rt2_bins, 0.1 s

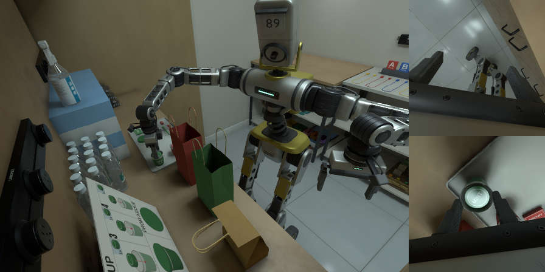R 527 -287 974, 0 0 -100, -57 -82 0, 52. L 291 395 1072, 0 0 -100, 50 -87 0, 110. Base. Camera 818 458 1574, -50 -65 -57, -74 66 -9

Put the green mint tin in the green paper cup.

0 128 128 128 128 128 128 122 128 128 128 128 128 128 0 128 128 128
